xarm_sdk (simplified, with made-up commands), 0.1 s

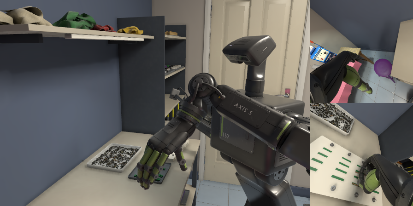R -30 -634 34, 1 0 -100, 48 -88 0, 0, tips 17 36 105, 20 50 107, 7 44 66, -10 41 59, -21 40 54. L 487 134 362, 0 0 -100, -100 0 0, 96, tips 15 12 123, 21 -106 124, 4 -106 125, -13 -107 122, -28 -104 102. Base. Camera 748 575 662, -46 -85 -24, -88 48 -1
right.set_servo_cartesian([-30.2, -633.5, 34.2, 179.8, -0.3, 28.5])
right.set_gripper_position(0)
right.move_thumb(17.2, 36.0, 105.4)
right.move_index(20.2, 49.8, 107.3)
right.move_middle(6.7, 43.5, 66.2)
right.move_ring(-10.0, 41.5, 59.0)
right.move_little(-21.4, 40.1, 53.7)
left.set_servo_cartesian([487.3, 133.8, 362.2, 179.9, 0.0, -90.0])
left.set_gripper_position(850)
left.move_thumb(15.1, 12.0, 123.1)
left.move_index(21.1, -105.6, 124.2)
left.move_middle(4.0, -106.2, 125.3)
left.move_ring(-12.5, -106.9, 121.5)
left.move_little(-28.1, -104.4, 102.2)
base.move(0.0, 0.0, 0.0)

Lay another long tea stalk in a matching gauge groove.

right.set_servo_cartesian([-43.4, -634.0, 26.6, 179.8, -0.3, 28.7])
right.move_thumb(17.4, 38.4, 104.3)
right.move_index(20.4, 47.1, 105.7)
right.move_middle(6.7, 43.6, 66.1)
right.move_ring(-10.1, 41.7, 58.9)
right.move_little(-21.0, 40.1, 53.5)
left.set_servo_cartesian([486.8, 133.9, 362.3, 179.9, 0.0, -90.0])
